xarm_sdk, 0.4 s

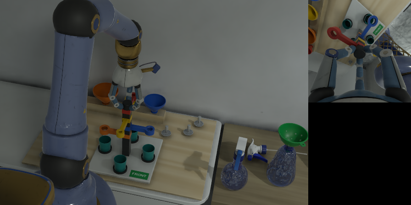R 446 -42 236, 0 0 -100, -100 -8 0, 22, tips 0 -19 146, 17 10 146, -17 10 146. Base. Camera -650 -339 1140, 77 15 -62, 23 -97 5
arm.set_servo_cartesian([446.4, -41.8, 235.5, -179.9, 0.1, -85.7])
arm.set_gripper_position(134)
arm.move_thumb(0.0, -19.1, 145.8)
arm.move_index(16.5, 10.0, 145.6)
arm.move_middle(-16.6, 9.8, 146.1)
base.move(0.0, 0.0, 0.0)

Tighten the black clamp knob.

arm.set_servo_cartesian([446.5, -42.7, 235.5, -179.9, 0.0, -86.5])
arm.set_gripper_position(46)
arm.move_thumb(0.0, -10.2, 141.8)
arm.move_index(5.6, 2.8, 139.8)
arm.move_middle(-5.6, 2.8, 140.1)
